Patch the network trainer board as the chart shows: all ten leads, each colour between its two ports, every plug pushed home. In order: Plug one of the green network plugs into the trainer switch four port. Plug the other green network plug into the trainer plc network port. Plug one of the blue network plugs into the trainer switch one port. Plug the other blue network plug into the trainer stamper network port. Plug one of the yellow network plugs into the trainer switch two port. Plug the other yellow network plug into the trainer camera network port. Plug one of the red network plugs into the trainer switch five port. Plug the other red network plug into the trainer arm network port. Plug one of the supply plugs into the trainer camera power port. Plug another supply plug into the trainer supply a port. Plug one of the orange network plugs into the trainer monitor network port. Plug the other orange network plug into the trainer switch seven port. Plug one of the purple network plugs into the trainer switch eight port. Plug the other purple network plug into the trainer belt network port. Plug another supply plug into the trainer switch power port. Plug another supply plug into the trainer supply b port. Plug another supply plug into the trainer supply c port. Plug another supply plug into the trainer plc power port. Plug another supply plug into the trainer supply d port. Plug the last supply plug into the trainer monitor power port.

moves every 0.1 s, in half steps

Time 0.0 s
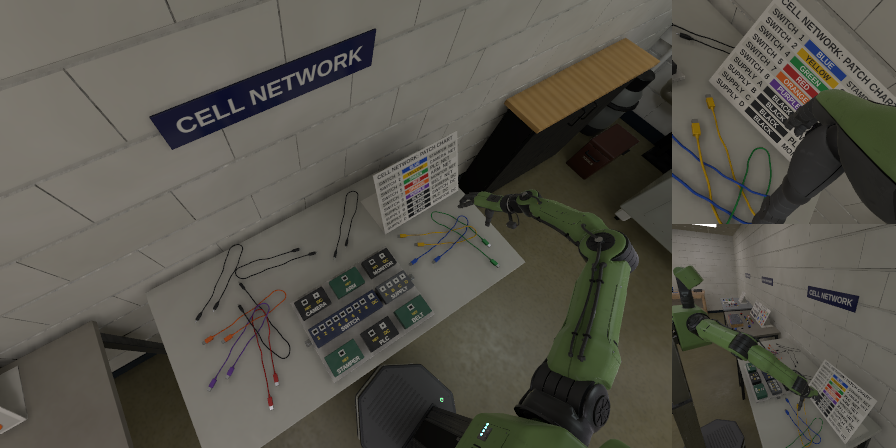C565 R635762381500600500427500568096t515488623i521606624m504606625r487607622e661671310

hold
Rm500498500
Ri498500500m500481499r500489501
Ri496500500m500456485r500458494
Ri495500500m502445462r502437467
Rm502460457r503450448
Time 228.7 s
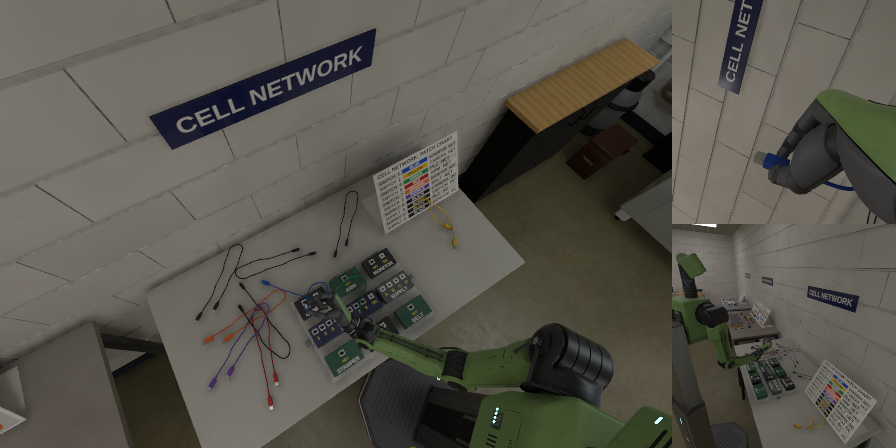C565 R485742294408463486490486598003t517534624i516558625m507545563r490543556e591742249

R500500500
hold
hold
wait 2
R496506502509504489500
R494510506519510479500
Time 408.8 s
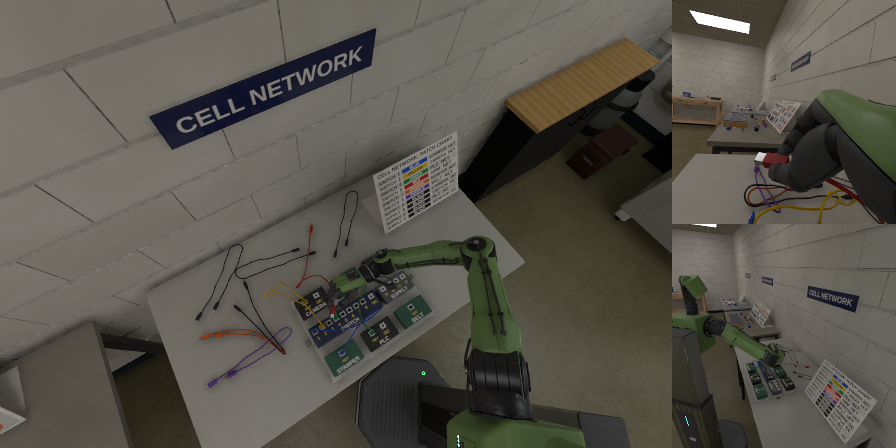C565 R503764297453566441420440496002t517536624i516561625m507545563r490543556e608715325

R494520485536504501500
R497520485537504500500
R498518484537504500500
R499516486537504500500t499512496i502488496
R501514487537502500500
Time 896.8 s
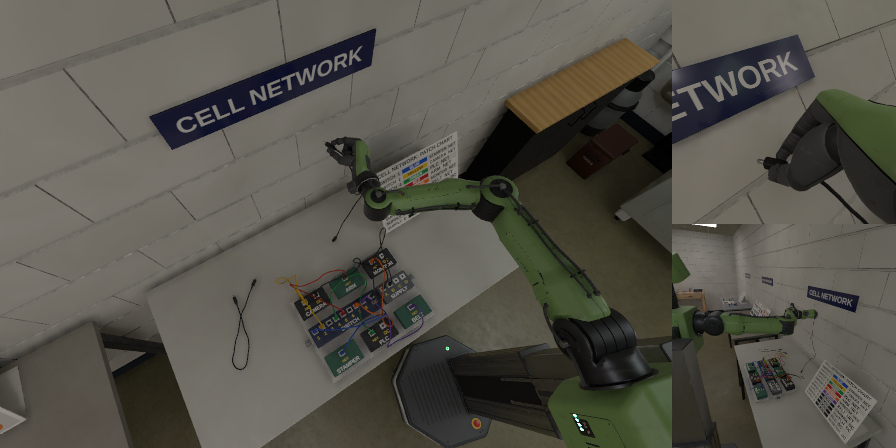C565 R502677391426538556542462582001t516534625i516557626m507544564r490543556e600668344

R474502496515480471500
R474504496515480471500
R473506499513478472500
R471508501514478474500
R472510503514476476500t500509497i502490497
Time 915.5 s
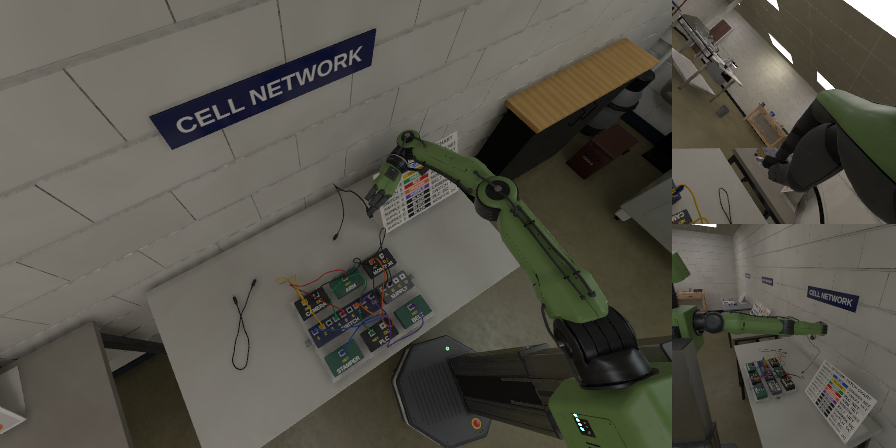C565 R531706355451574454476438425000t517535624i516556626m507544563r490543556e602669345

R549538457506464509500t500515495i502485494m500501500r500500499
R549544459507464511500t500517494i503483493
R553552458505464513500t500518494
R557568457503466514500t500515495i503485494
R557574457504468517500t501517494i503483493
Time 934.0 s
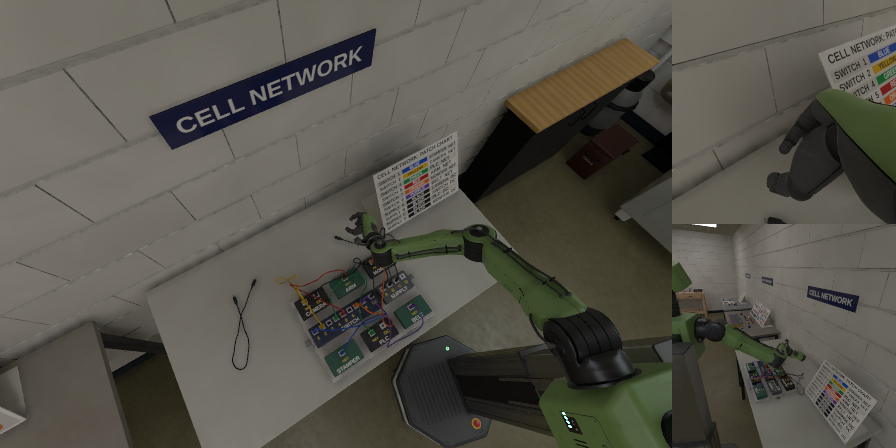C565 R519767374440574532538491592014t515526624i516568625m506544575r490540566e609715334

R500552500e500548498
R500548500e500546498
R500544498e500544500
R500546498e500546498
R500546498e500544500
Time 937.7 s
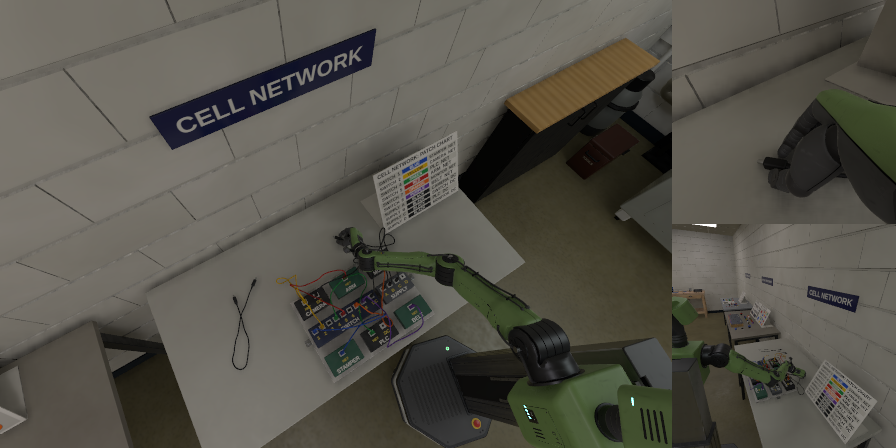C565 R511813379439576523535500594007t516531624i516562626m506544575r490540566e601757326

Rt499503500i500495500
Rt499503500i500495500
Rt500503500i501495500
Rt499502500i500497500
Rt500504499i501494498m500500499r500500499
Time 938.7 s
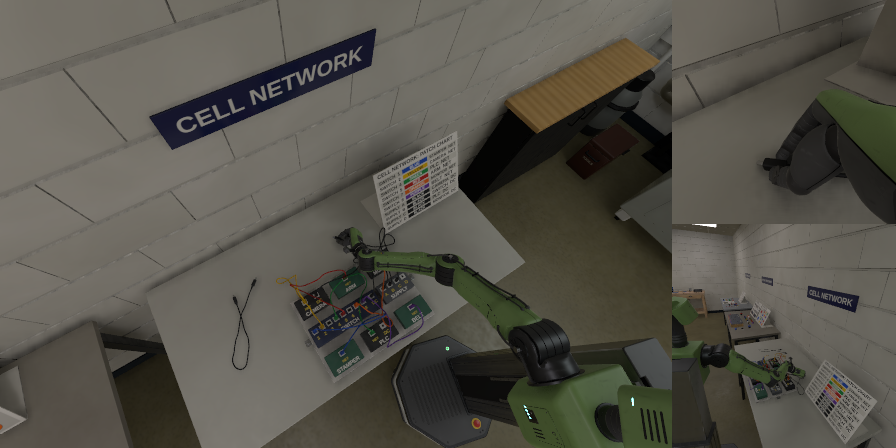C565 R511813379439576522535501594002t516533624i516556625m506544570r490541561e601757326

Ri501495498m500500497r500500497
Rt500505499m500500497
R500496500
R500488500m500500498r500501499e500490500
R500478500e500476500
R502466500e500466500
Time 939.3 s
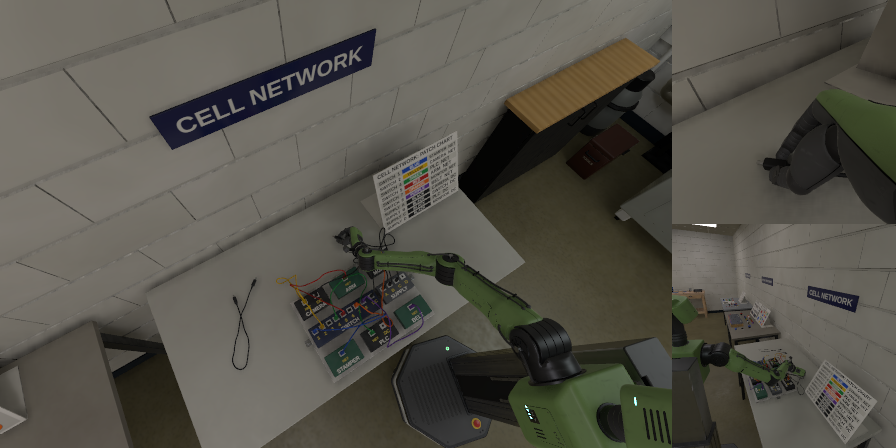C565 R511810379439576522535501594002t515533624i516557625m506544566r490541559e601755326

R502456500e500458500
R502446500e500454502
R500442500e501452504
R500446500e500454502
R500452500e500456500
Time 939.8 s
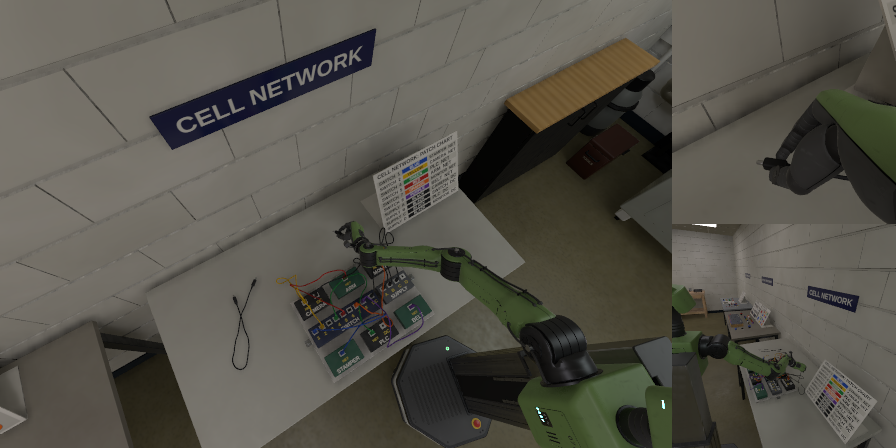C565 R511797379439576523535500594002t515533624i516557625m506544566r490542559e601742327

R502454500e500456500
R502454500e500456500
R502454500e500456500
R500454500e500456500
R500454500e498456500
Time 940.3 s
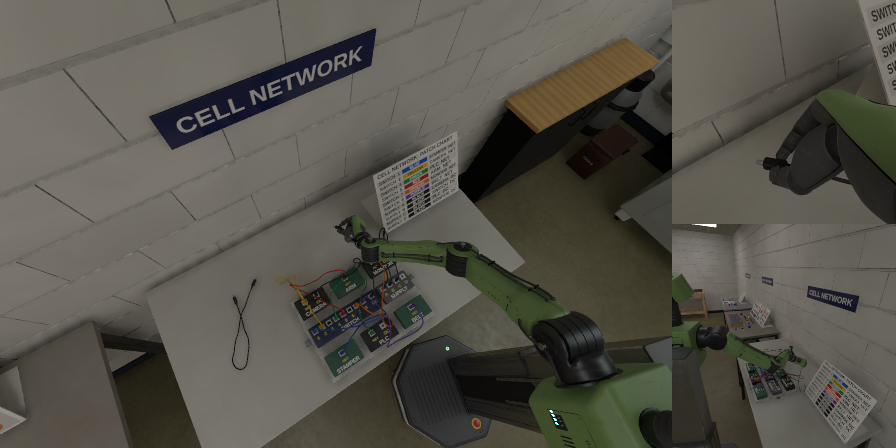C565 R511784379439576523535500594002t515533624i516557625m506544566r490542559e601730327

R500454500e500456500
R502452500e500456500
R502454500e500456500
R502454500e500456500
R500458500e498458499
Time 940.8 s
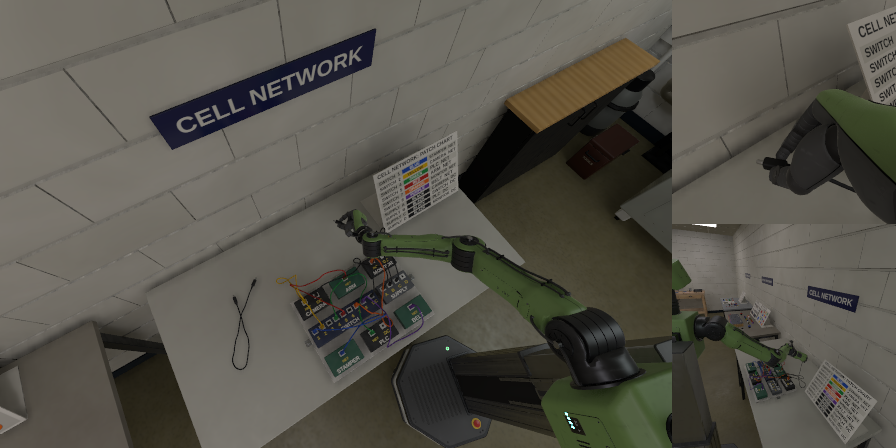C565 R511772379439576523535500594002t515533624i516557625m506544566r490542559e601717327

R500464500e497460497
R500474500e497470497
R501488498e500486498
Rt501506499
hold
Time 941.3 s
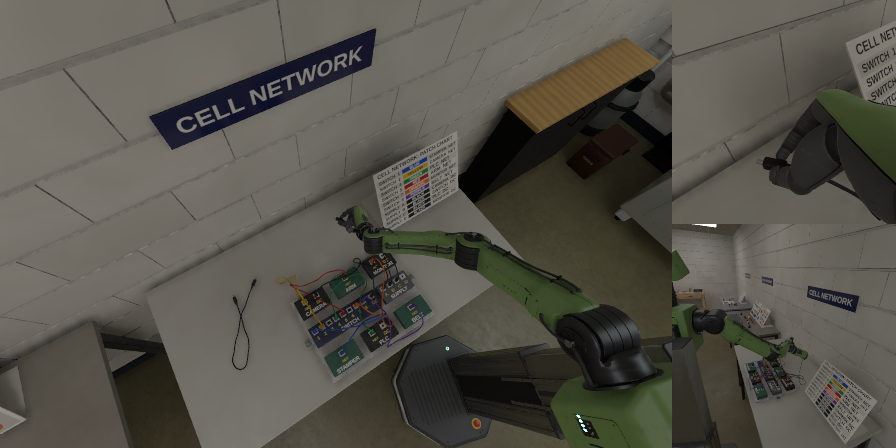C565 R512766379439576522535501594002t515533624i516557625m506544566r490542559e601711326

R498498500
hold
hold
hold
hold
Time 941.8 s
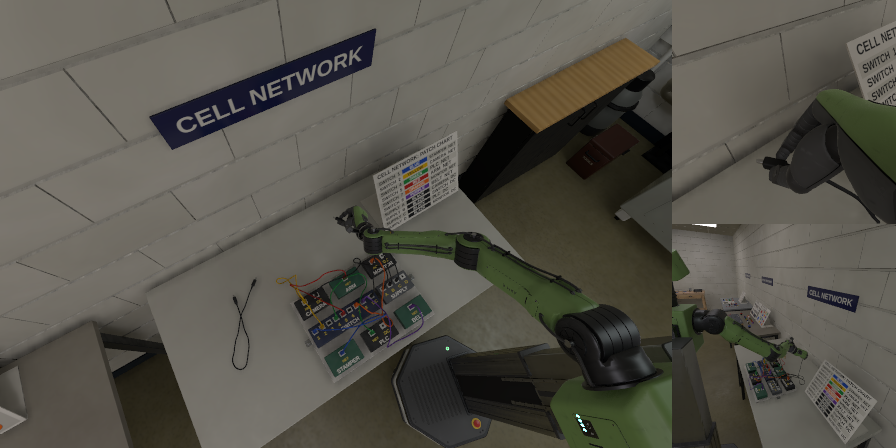C565 R511766379439576522535501594002t516534624i516557625m506544566r490542559e601711326

hold
R507484511506498492500
R514468521514494482500t502507498m500500499r500501499
R517456527519492477500
R520448530520492472500m500501498
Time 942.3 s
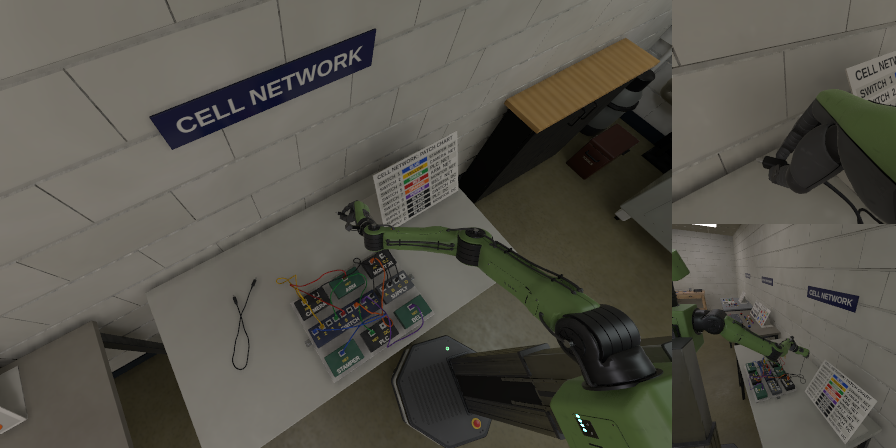C565 R514761383447580527531489594002t516534624i516557625m506544565r490542558e602707329

R520444532521492470500i501493499r500500499
R522444530523492469500
R523444527521492470500
R523446527521492470500
R525448527521494468500
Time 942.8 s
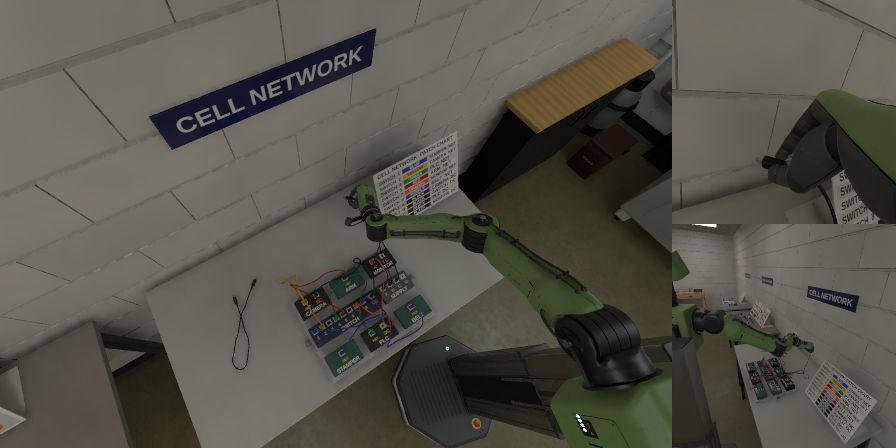C565 R521746392468585541517462591002t517534624i516557626m506545564r490542557e604698336

R527452524521494468500t499506498i501493497
R528456522519496468500
R530462519518498466500
R533468516516498465500
R535472516516498465500
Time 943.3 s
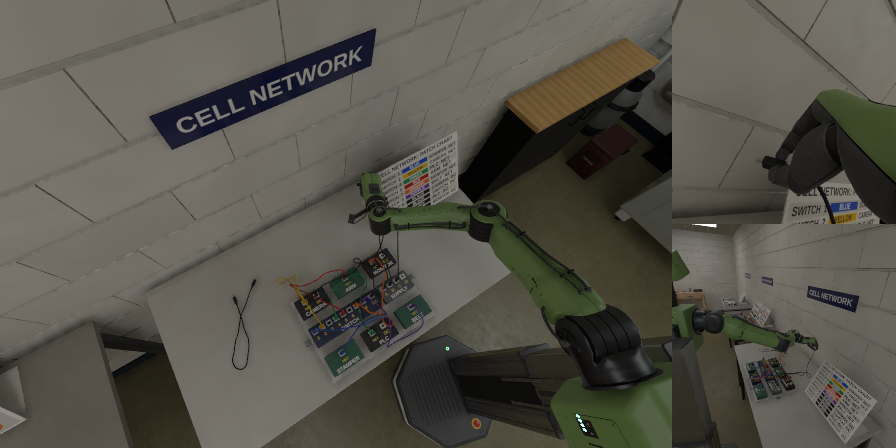C565 R530735398493583555498445583002t516534624i516556625m506545564r490542557e605690340

R537474515516498465500
R538478513516500465500
R538482511514500466500
R537484509513502464500
R537484507513502464500
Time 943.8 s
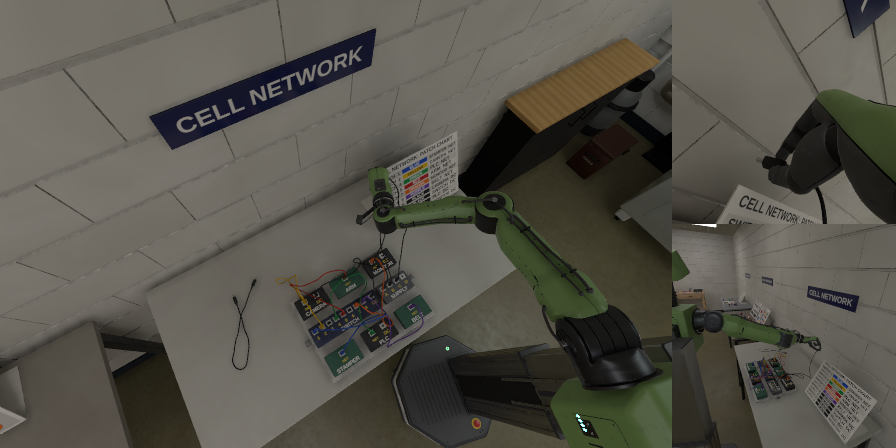C565 R541729402519572566478437575002t516533624i516556625m506545564r490542557e607683343

R538488505512502464500
R538488505512502464500
R538490503512502464500
R537490499512500464500
R536492495511500462500
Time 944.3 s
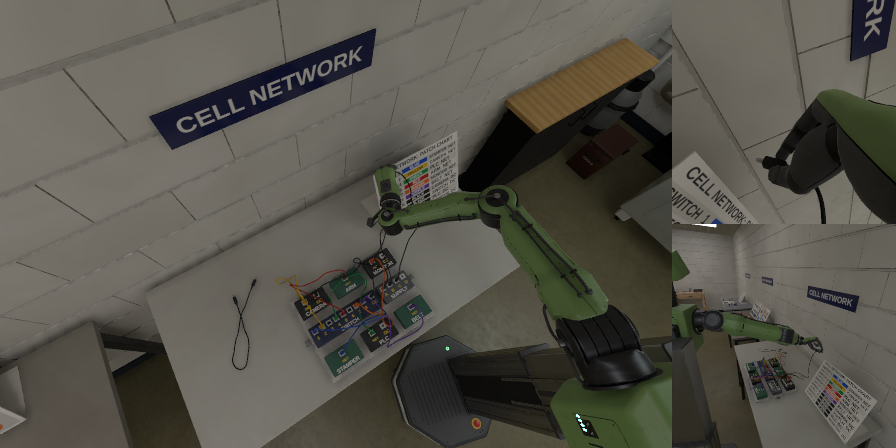C565 R552725403541554573457440568002t516533624i516556625m506545564r490542557e609678345

R535494491509502463500
R532496488507500463500
R530500482507500463500
R531502478507498463500
R533504475505498464500
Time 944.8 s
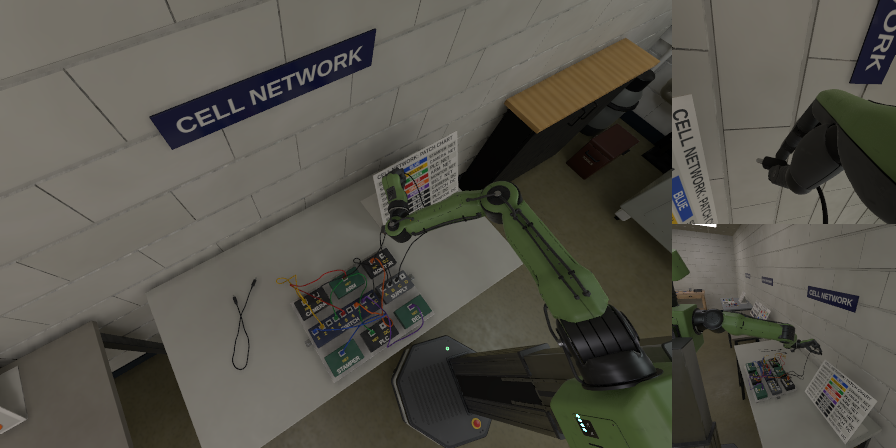C565 R562724400556531577438454563002t516533624i516556625m506545564r490542557e610675346

R534506473505498462500t500509497
R535510468503498462500t499508497
R538514463501498463500t499507498
R541520459499496463500t500507498
R546526453495494462500
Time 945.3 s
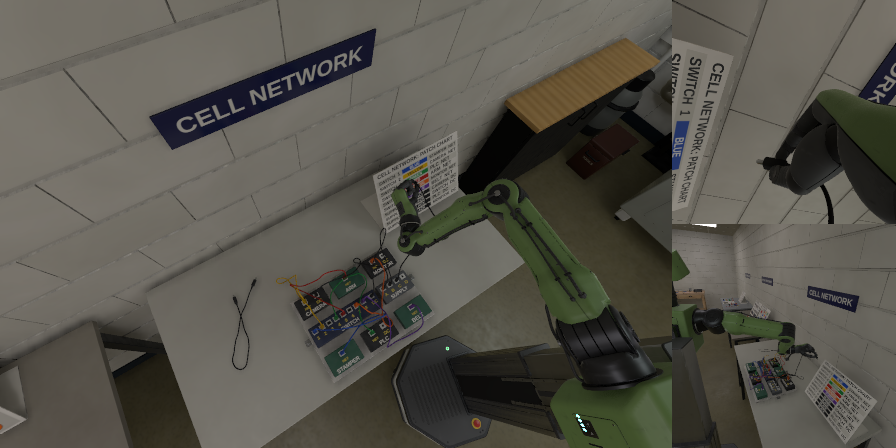C565 R572727391560508580423478560002t516534624i516557625m506545564r490542557e611673346

R551534448491494463500t500509497i501491497m500500499r500501499
R556538443487494466500t500511496i501489496
R560542437482494470500t501513496i502488496
R562544435478494470500t501514496i503486495
R558540438477494475500t501515495i503484494
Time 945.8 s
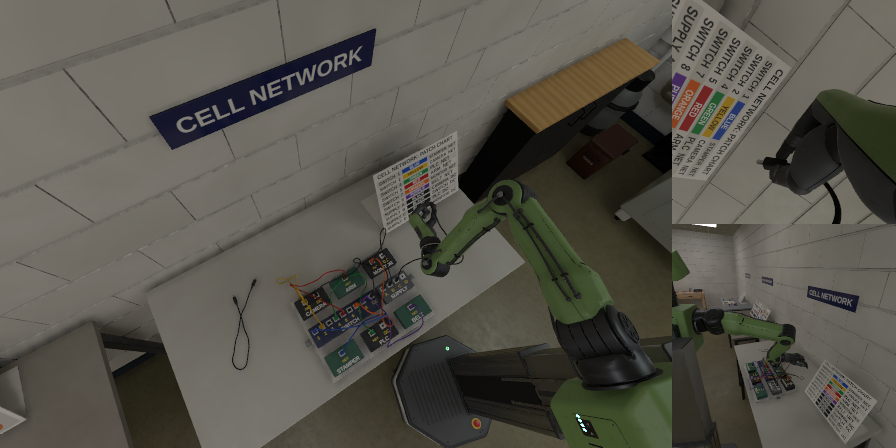C565 R587737375555501584417511554001t516535624i517557626m507545563r490543556e617674347

R554534443479494481500
R542526452482496486500
R532518463485498489500
R517510479t501512496i502487495
Rt500507498i500492497
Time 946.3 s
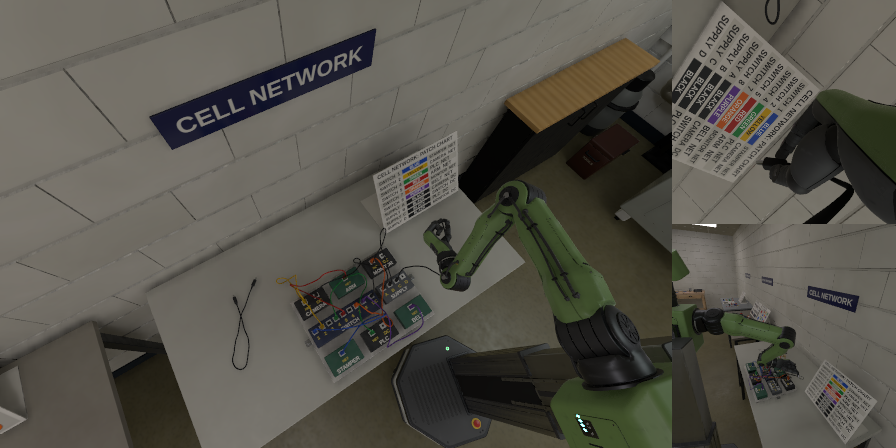C565 R597743364551506586417529548001t516535624i517557626m507545563r490543556e622675347

R500502500500502500500t500505499i500493498
hold
Rt500506498i501493498
Rm500500501
hold
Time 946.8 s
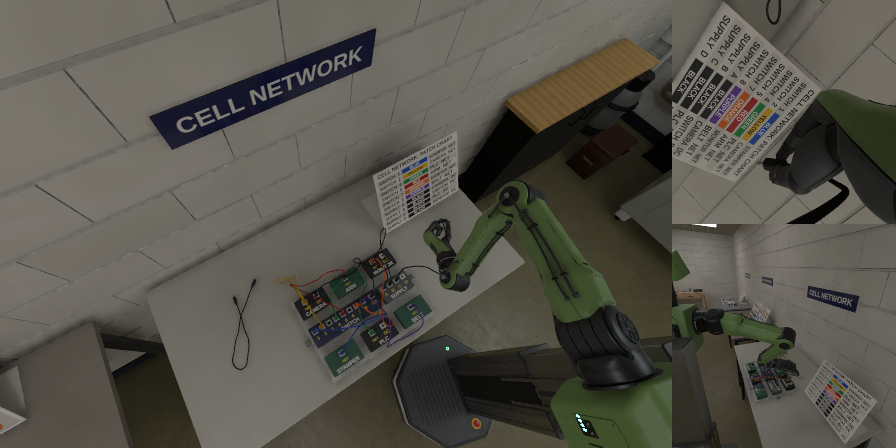C565 R597744364552506585418529548002t516534624i516557626m507545563r490543556e622676347

hold
hold
hold
hold
hold
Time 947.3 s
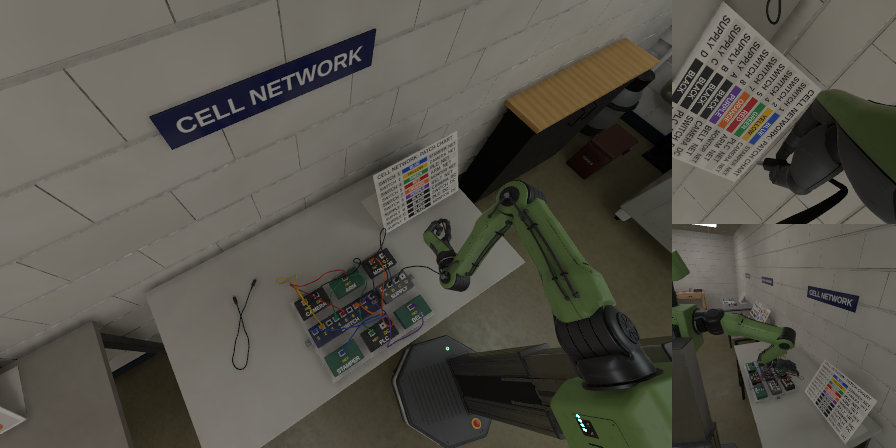C565 R597744364552506585418529548002t516534624i516557626m507545564r490543556e622676347

hold
hold
hold
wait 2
B504500503
B513500508
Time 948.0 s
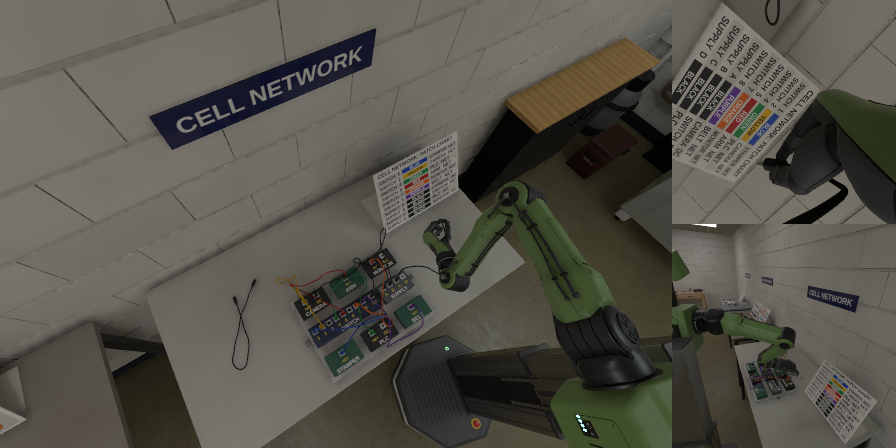C565 R596743364552507585417529548002t516534624i516557626m507545564r490543556e622676347

B525500515
B536501522
R487500495 B545501528
B553501531
B559502535
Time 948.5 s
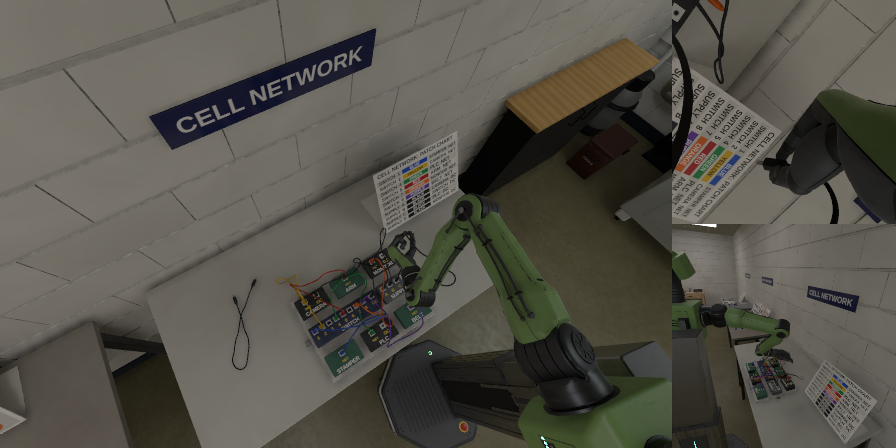C565 R560744350543506590413529540002t516534624i516557626m507545564r490543556e592676338

B563502539
B565502539
R498500496 B566502539
B565503539
Ri501491497r500499501 B561502537
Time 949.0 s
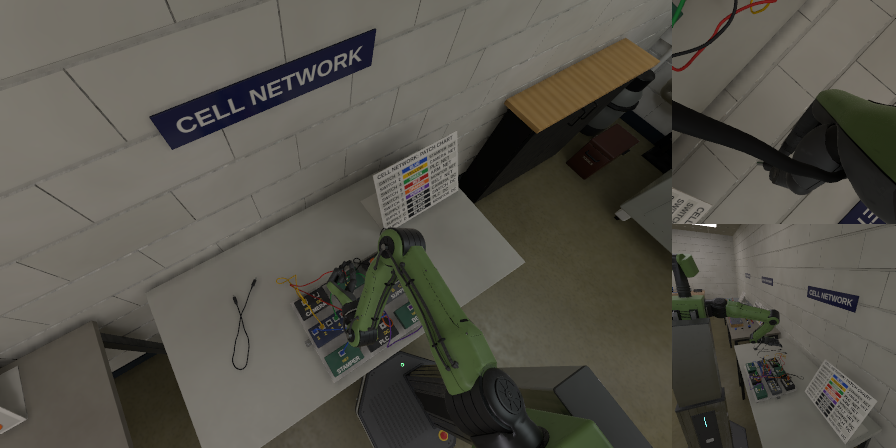C565 R509744323529506595408530526002t516534624i516557626m507545564r490543556e542676316

B555502532
B548502528
B539501523
B529501516
R508500505 B518501510
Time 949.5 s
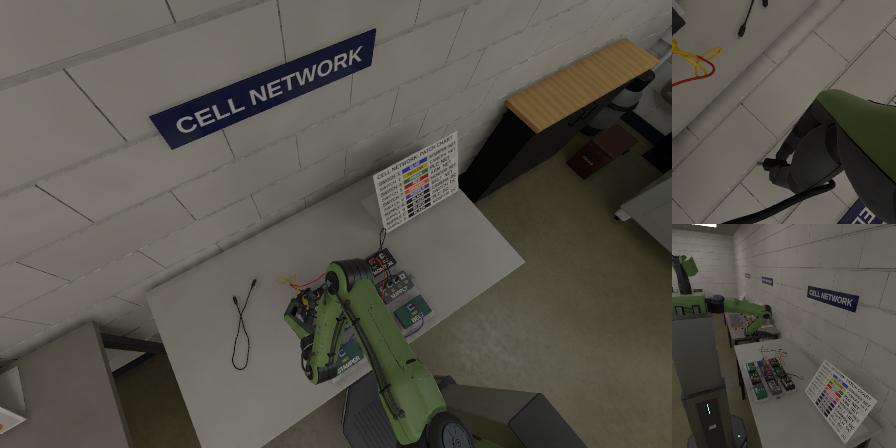C565 R480744303521506598406530518002t516534624i516556626m507545564r490542557e511676297

B508500504
hold
hold
hold
hold
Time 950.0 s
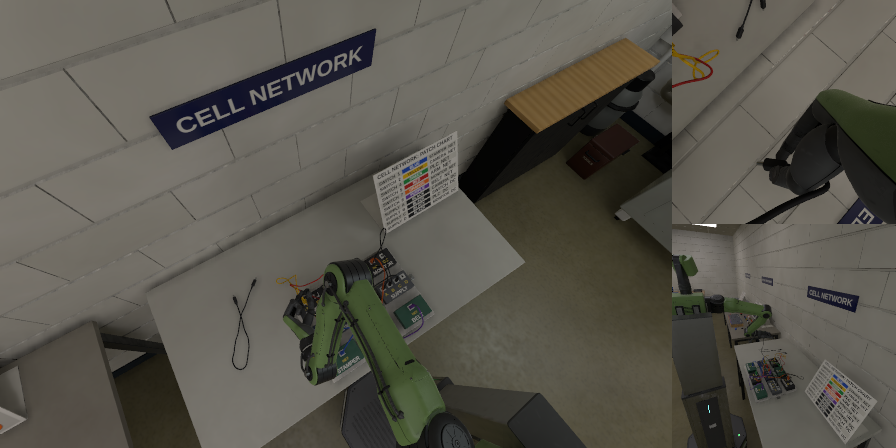C565 R480744303520506598406529518002t516533624i516556626m507545564r490542557e509676296

R496500496
hold
hold
hold
hold
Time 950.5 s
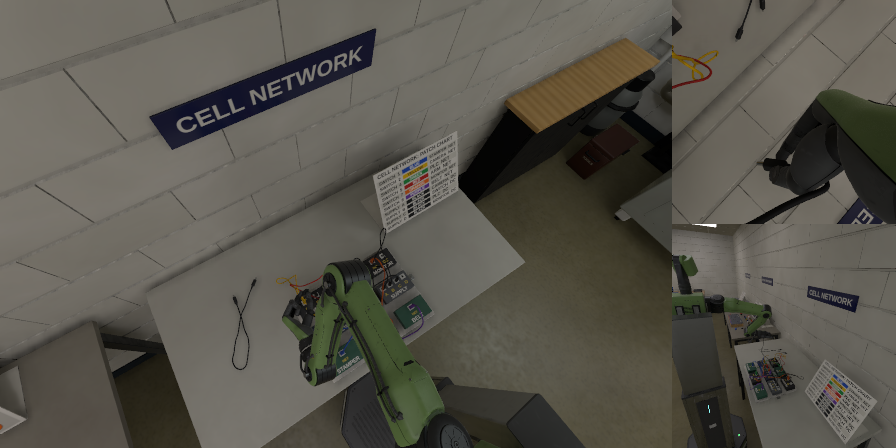C565 R480744303520506598406529517002t516533624i516556626m507545564r490542557e509676296

hold
hold
hold
hold
hold
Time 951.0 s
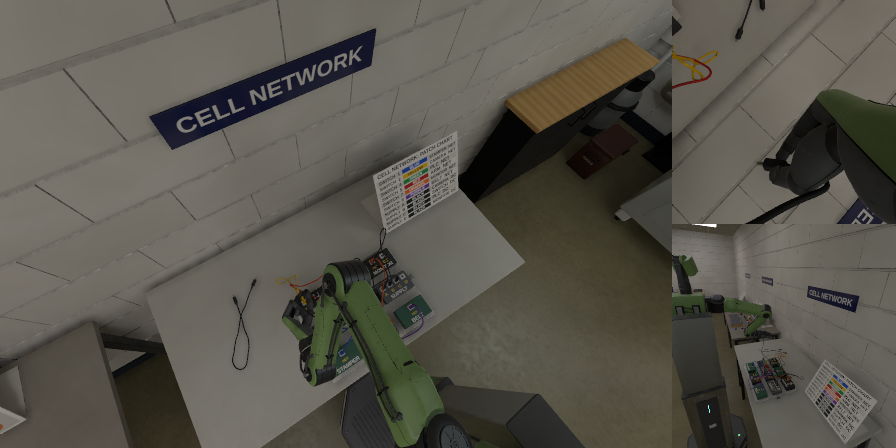C565 R479744303520506598406529517002t516533624i516556626m507545564r490542557e509676296

hold
hold
hold
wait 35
R515506493496502500500
R531516487490504501500
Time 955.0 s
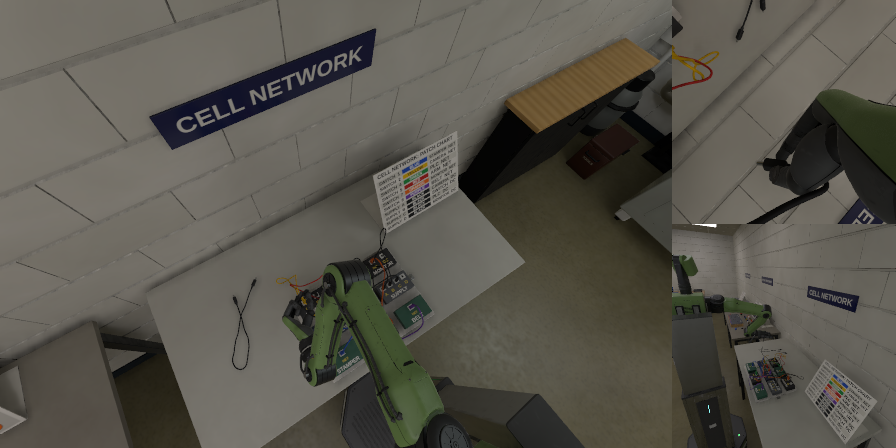C565 R480744302521508598406530518002t516533624i516556626m507545564r490542557e509676296

R546522482484508502500
R558526480482510502500
R571530475478514502500
R581532472476518504500
R583532470475522508500
